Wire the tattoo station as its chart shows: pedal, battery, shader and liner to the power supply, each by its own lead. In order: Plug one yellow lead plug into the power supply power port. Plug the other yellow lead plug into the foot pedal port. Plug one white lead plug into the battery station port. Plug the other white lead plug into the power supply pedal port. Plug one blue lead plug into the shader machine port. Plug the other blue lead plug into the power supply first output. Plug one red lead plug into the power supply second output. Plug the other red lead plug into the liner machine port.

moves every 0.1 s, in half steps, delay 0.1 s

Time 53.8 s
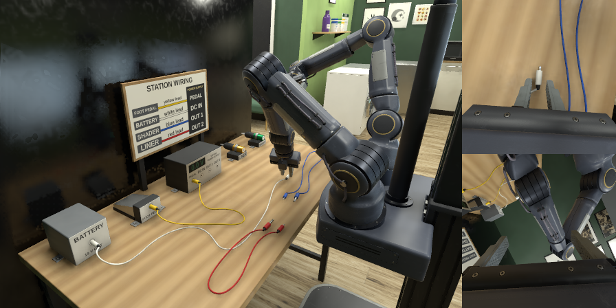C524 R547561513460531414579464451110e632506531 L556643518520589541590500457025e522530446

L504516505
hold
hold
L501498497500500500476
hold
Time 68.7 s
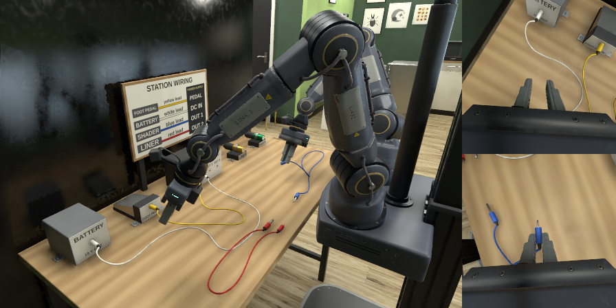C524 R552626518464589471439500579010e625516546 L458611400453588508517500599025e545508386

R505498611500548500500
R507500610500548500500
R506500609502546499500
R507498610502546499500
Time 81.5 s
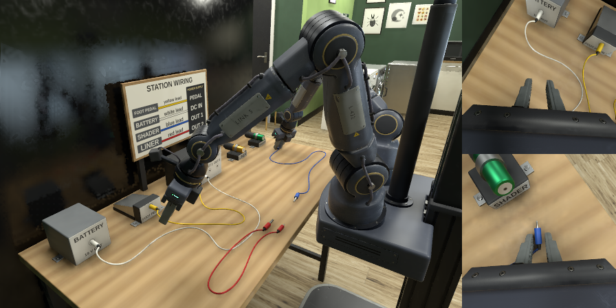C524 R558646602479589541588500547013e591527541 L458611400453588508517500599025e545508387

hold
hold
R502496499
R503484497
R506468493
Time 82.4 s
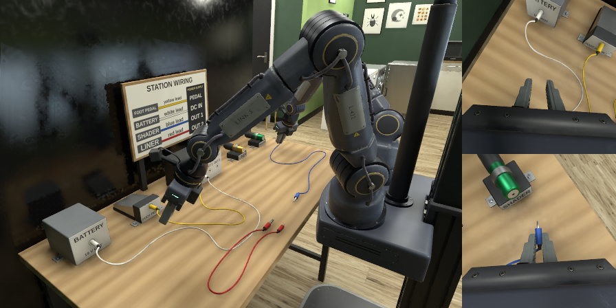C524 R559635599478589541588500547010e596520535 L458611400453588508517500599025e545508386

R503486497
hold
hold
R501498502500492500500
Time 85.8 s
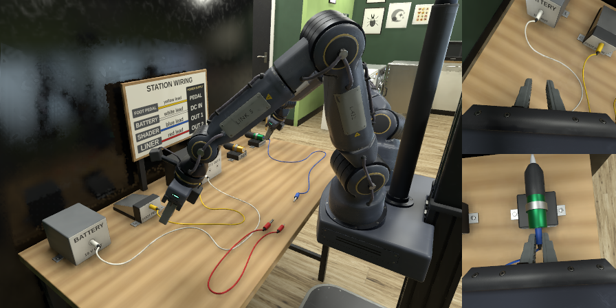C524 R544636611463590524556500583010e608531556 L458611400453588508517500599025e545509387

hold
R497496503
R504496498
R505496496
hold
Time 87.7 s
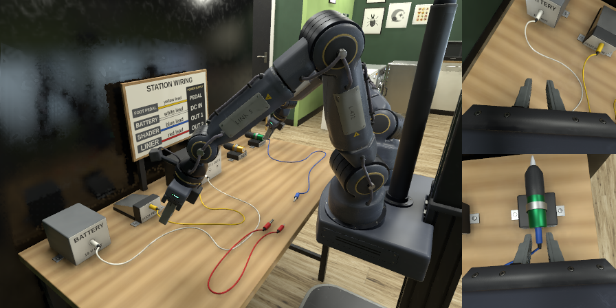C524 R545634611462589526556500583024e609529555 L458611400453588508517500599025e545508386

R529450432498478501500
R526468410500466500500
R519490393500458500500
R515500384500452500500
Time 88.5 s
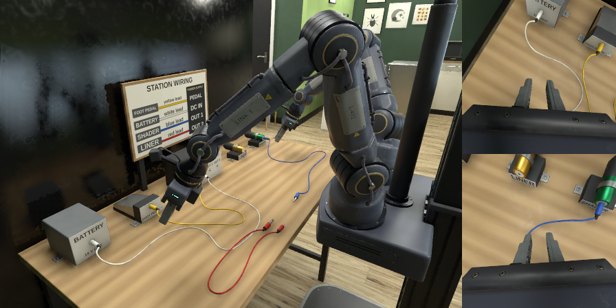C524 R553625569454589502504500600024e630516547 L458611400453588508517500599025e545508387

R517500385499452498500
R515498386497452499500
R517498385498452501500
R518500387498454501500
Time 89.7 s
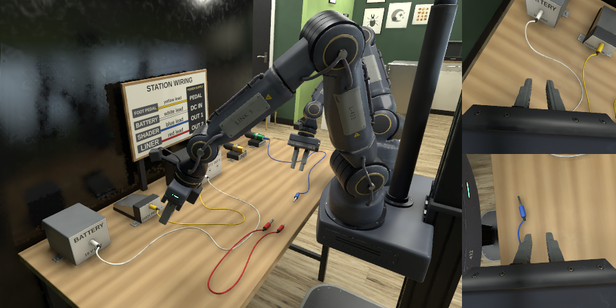C524 R562628499474589462417500556024e621515544 L458611400453588508517500599025e545509387

R509504457498482501500
R506502480500492500500
hold
hold
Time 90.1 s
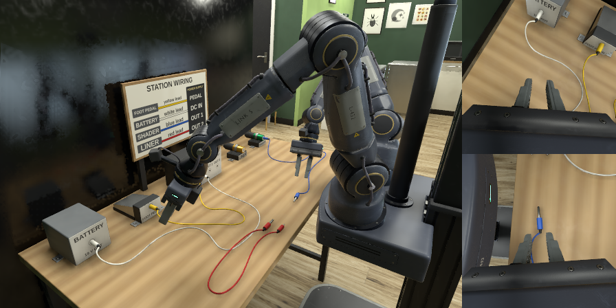C524 R564630489480589459410500543024e614516543 L458611400453588508517500599025e545509387

hold
hold
hold
R501500502
hold
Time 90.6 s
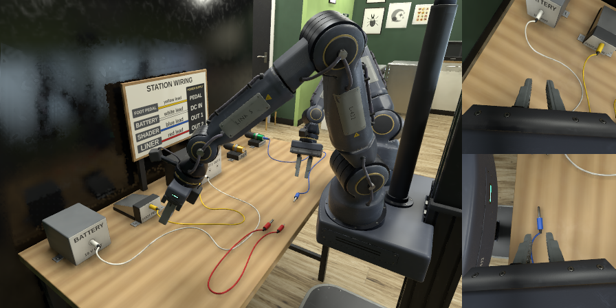C524 R564630489480589459410500543024e614517543 L458611400453588508517500599025e545509387

hold
hold
R499516492
R493536484
R490556476500498500500
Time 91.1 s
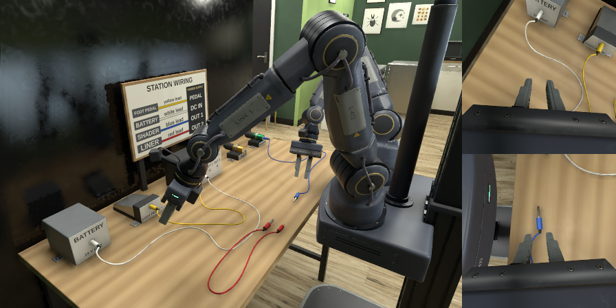C524 R563631489480589459410500543024e612517543 L458611400453588508517500599025e545509387

R490564472
R491552475
R495532485
R499516492
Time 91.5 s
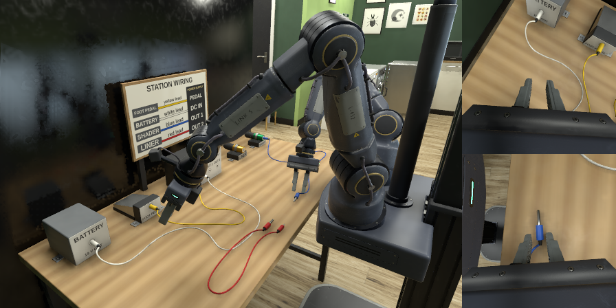C524 R560643483481589458409500542024e595524541 L457611400453588508517500599025e545509387

hold
hold
R503498501500500500476
hold
hold
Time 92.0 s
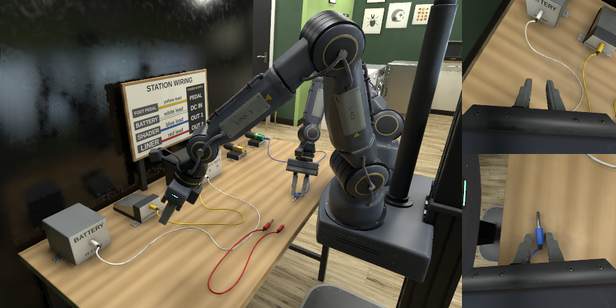C524 R560646482481589458409500542024e592525539 L458611400453588508517500599025e545509387

hold
hold
hold
R503496501
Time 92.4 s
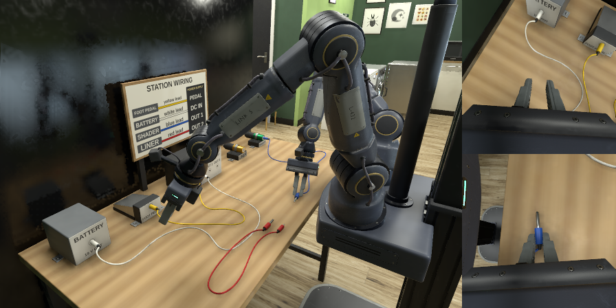C524 R560646482481589458409500542013e592525539 L458611400453588508517500599025e545509387

R503484503
R505470507
R507456512
R508450514
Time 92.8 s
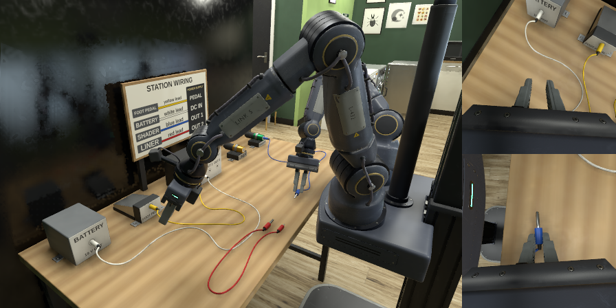C524 R560641483481589459409500542012e596523540 L458611400453588508517500599025e545509387

R508458509
R507472506
R503486503
hold
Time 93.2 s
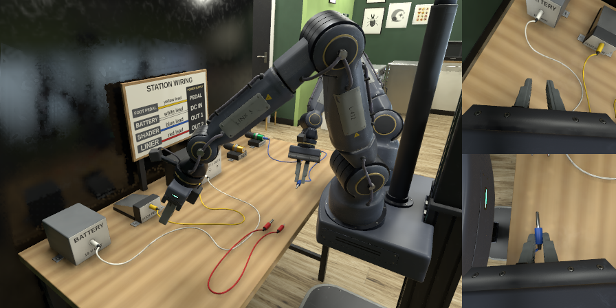C524 R561633485481589459409500542012e607518541 L458611400453588508517500599025e545509387

hold
R503498501
hold
R500498500500502500500
R486492502500512500500
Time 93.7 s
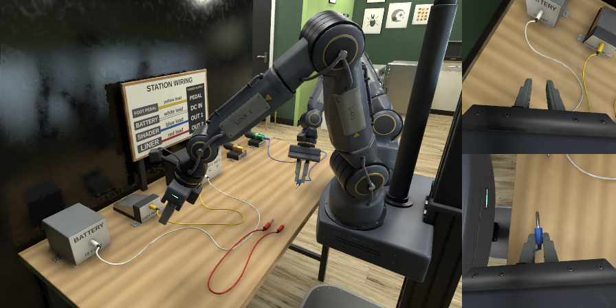C524 R562633486481589458409500542012e607518542 L458611400453588508517500599025e545509387

R468484507500524500500
R447474513500538500500
R431470517501550502500
R423474519501556502500
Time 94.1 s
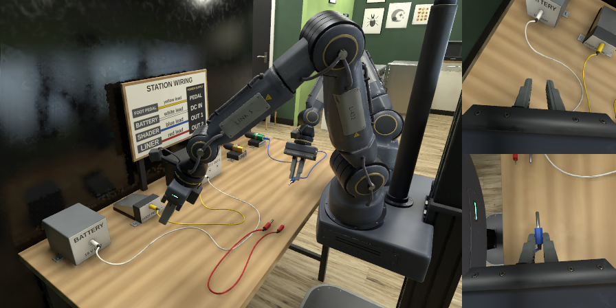C524 R554630487474589462418501557012e607515538 L458611400453588508517500599025e545509387

R419478520501560502500
R420488522500560500500
R420494522500558500500
R422498521501558502500
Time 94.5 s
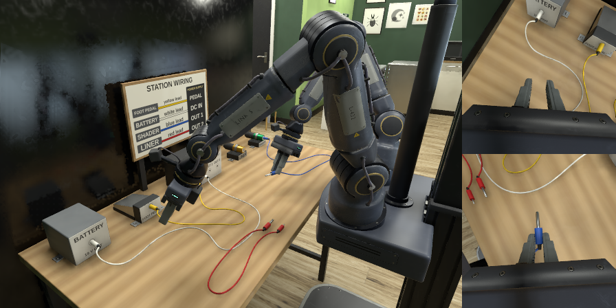C524 R537626492461589477450501586012e602510523 L458611400453588508517500599025e545509387

R425498522501558502500
R425498522501560502500
R427500523502558499500
R425502524502558499500
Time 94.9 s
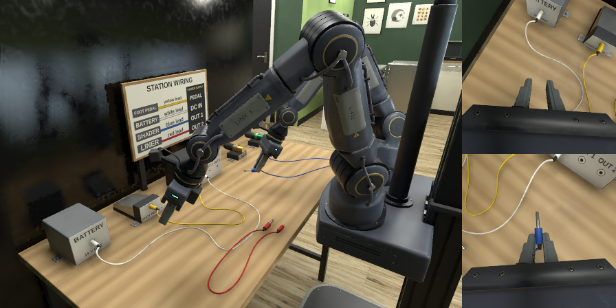C524 R518626497454589498497501600012e590511496 L458611400453588508517500599025e545509387

R427506523501558502500
R427512523501558502500
R430518524500556500500
R436530524500544500500
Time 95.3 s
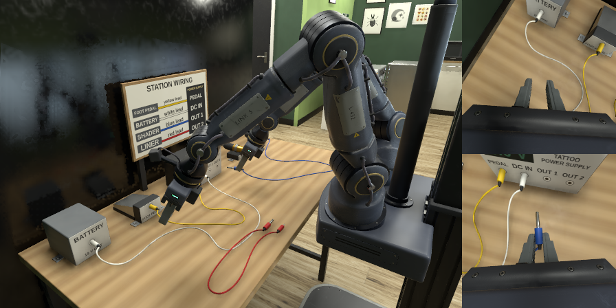C524 R503627502457589516534500594012e582519479 L458611399453588508517500599025e545509387

R443538525501528502500
R462536523501514502500
R479526516
R492512508
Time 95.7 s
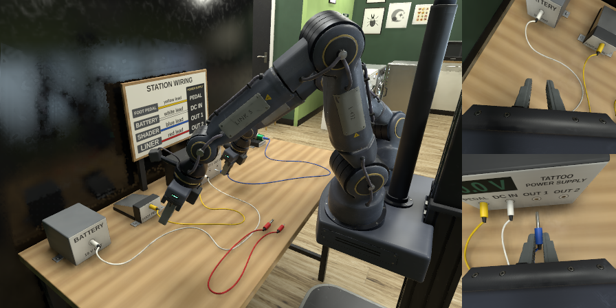C524 R491634507462589526556500583012e571533471 L458611400453588508517500599025e545509387

hold
hold
hold
hold
R492500508
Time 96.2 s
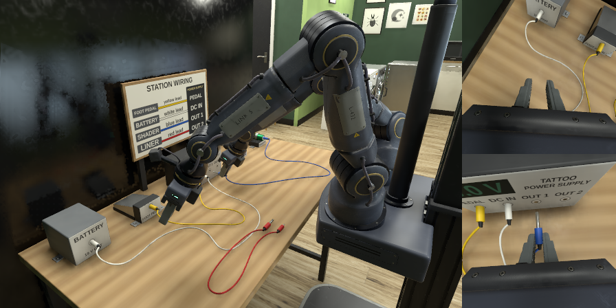C524 R490636508461589526556500583012e569534472 L458611399453588508517500599025e545509387

R484500514
R482500514e487516506
R485498511
R489496509
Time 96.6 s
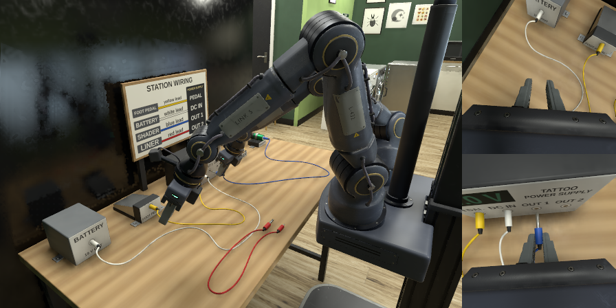C524 R487636510462589526556500583012e568536473 L458611400453588508517500599025e545509387

R491498508
R494500507
hold
hold
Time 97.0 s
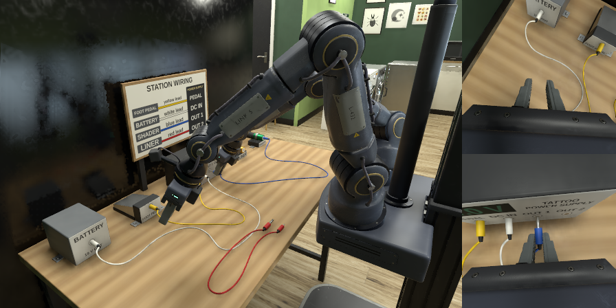C524 R484636512462589526556500583012e566538474 L458611400453588508517500599025e545509387

R501496502
R499496503
R492496508
R485496511
R480496515
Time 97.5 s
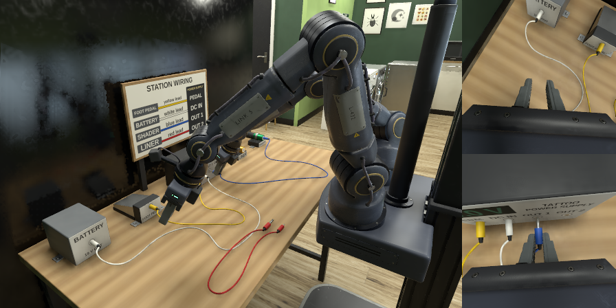C524 R483636512462589525555500583012e565539476 L458611399453588508517500599025e545509387

R479498516
R476498519
R472498521
R480498515
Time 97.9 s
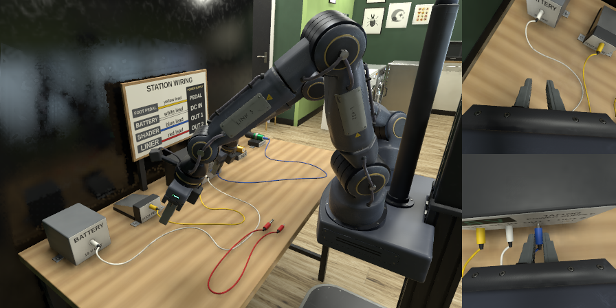C524 R481636514463590525556500583012e564541477 L458611399453588508517500599025e545509387

hold
hold
hold
R497498503
R504498500
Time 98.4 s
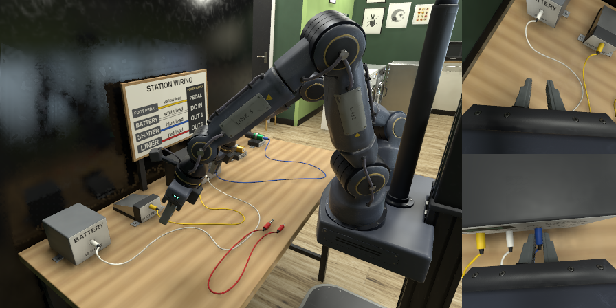C524 R480636515464590525556500583012e563541478 L458611399453588508517500599025e545509387

R506498499
hold
hold
R503498501500500500510
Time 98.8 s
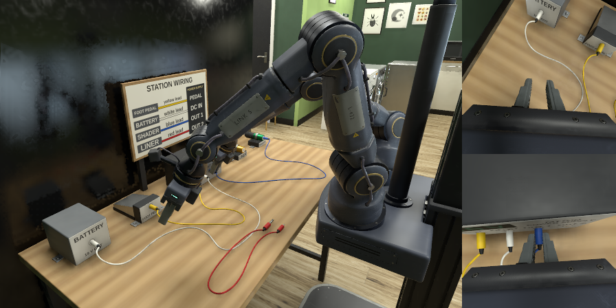C524 R480636515461589526555500583012e564540477 L457611400453588508517500599025e545509387

R503498501500500500512
R501498502
hold
hold
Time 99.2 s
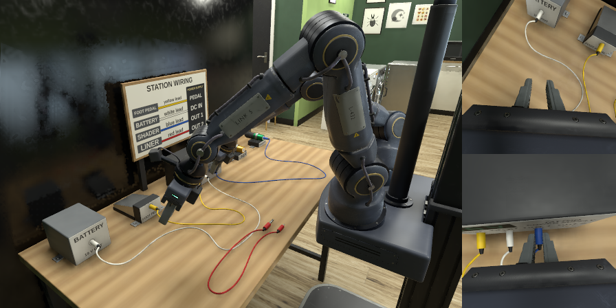C524 R480636515461589525555500583012e564540477 L458611400453588508517500599025e545508387

R504496498 L503498503500502500500
R513480494 L514502507500510500500
R523462492 L525506513500522500500
R542448497500502500500 L540508522500536500500
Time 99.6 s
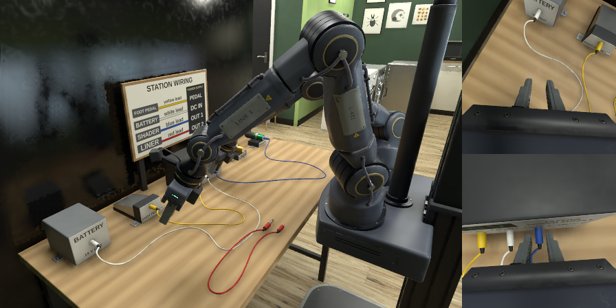C524 R480635514462589526555500583024e565539477 L459611400453588510520500598025e545508386

R565444509 L554514529500548500500
R581458530500504500500 L560516532500552500500
R590476550500506500500 L564516535500556500500
R590488561500506500500 L564516535500558500500
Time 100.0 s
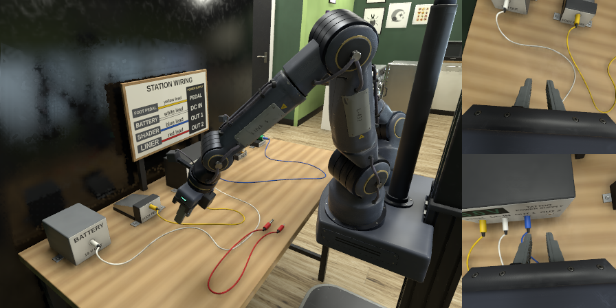C524 R493624516462589526557500582024e574527476 L469614405459588524550500587025e549508382

R584488566500506500500 L563516534500556500500
R581486576502508499500 L565518533500558500500e502508479
R575486581502508499500 L565516533498558501500
R568486584500508500500 L564516531498556501500
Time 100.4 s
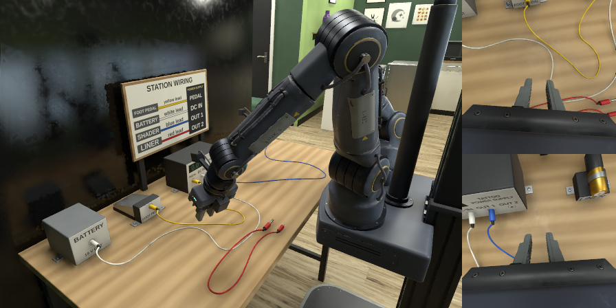C524 R511622530463588528561500579024e583517485 L482618413473588539581500558025e551509379

R566486589500508500500 L567516532500556500500
R565486589500506500500 L568518529499556498500
R567486587500506500500 L567518527499556498500
R570486585500508500500 L566516530500556500500
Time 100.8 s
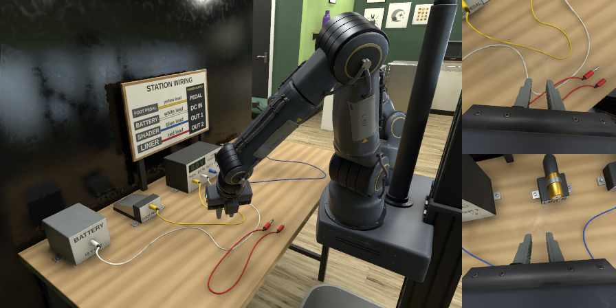C524 R527618551464588530565500576024e593510502 L498623420493589546599500515025e549511376

R571486582502508499500 L565516528500556500500
R571486578503506501500 L566516526498554501500
R573486577501506502500 L563516525498554501500
R579486579500506500500 L558516523500550500500
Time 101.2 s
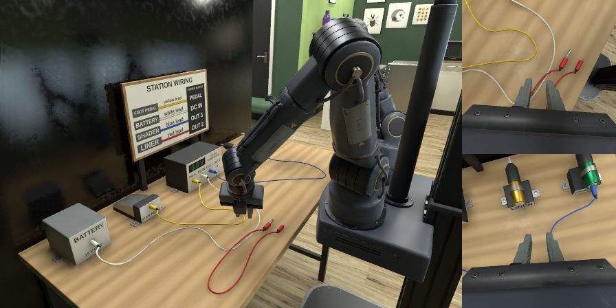C524 R540616566466588533569500573024e600507511 L510626425510589545598500478025e547513375

R579486579500508500500 L550514519500544500500
R575486576500508500500 L539508514500532500500
R575486576500506500500 L526504508500520500500
R570488570502506499500e540500531 L512502503500510500500
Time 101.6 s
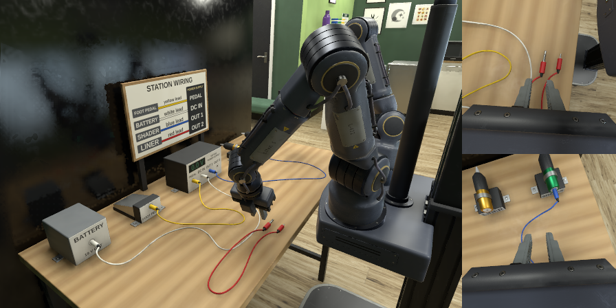C524 R557613583467588534572500569024e612506522 L520629429524589540586500448025e543515374

R561490558502506499500e529502522
R545492543500504500500e521502519 L502500499
R530494528
R515496513500502500500
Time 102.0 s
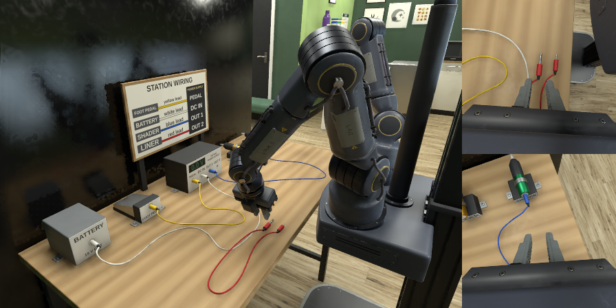C524 R570611596468588536575500566024e620506527 L522630430525589539583500445025e542516374

hold
hold
hold
hold
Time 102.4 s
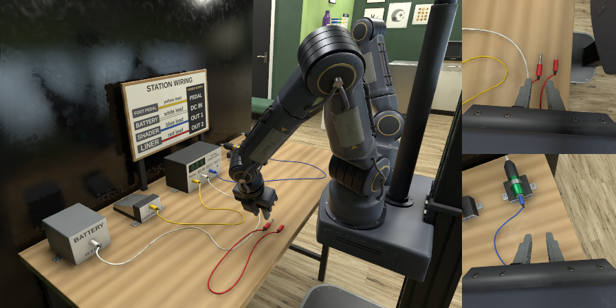C524 R572611597469588536575500566024e621506528 L522630430525589539583500445025e542516374

hold
hold
R501500497
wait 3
L508516508500502500500
